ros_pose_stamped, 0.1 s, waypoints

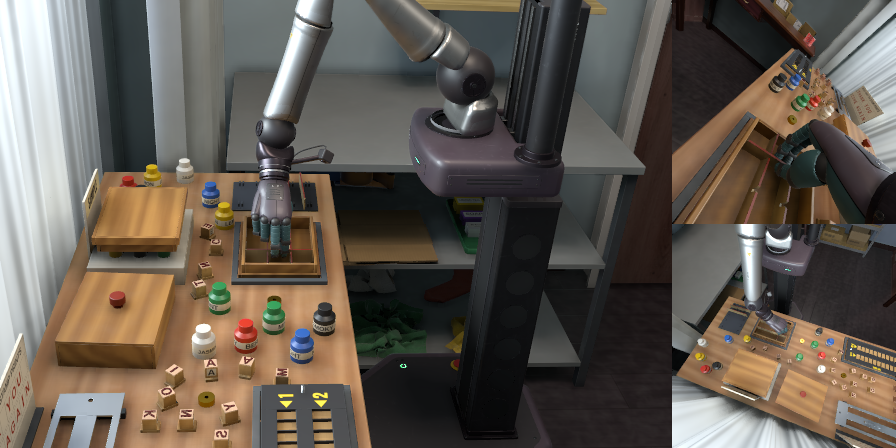R 428 151 836, 2 6 -100, 3 100 6, 0, tips 15 41 124, 24 54 125, 5 54 125, -10 43 56, -21 40 53. Base. Camera 465 1538 1693, -9 -86 -50, -100 8 5
pose: {position: {x: 0.4285, y: 0.1514, z: 0.8365}, orientation: {x: 0.013, y: 0.999, z: 0.032, w: 0.009}}
gripper: {position: 0.0000}
thumb: {thumb_x: 0.0148, thumb_y: 0.0412, thumb_z: 0.1243}
index: {index_x: 0.0237, index_y: 0.0537, index_z: 0.1252}
middle: {middle_x: 0.0055, middle_y: 0.0542, middle_z: 0.1250}
ring: {ring_x: -0.0099, ring_y: 0.0429, ring_z: 0.0561}
little: {little_x: -0.0210, little_y: 0.0397, little_z: 0.0526}
base: {forward: 0.0000, left: 0.0000, turn_left: 0.000}

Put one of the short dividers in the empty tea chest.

pose: {position: {x: 0.4280, y: 0.1515, z: 0.8320}, orientation: {x: 0.013, y: 0.999, z: 0.032, w: 0.009}}
gripper: {position: 0.0008}
thumb: {thumb_x: 0.0157, thumb_y: 0.0452, thumb_z: 0.1233}
index: {index_x: 0.0227, index_y: 0.0517, index_z: 0.1242}
middle: {middle_x: 0.0055, middle_y: 0.0522, middle_z: 0.1239}
ring: {ring_x: -0.0100, ring_y: 0.0430, ring_z: 0.0557}
little: {little_x: -0.0211, little_y: 0.0387, little_z: 0.0536}
base: {forward: 0.0002, left: -0.0001, turn_left: 0.000}
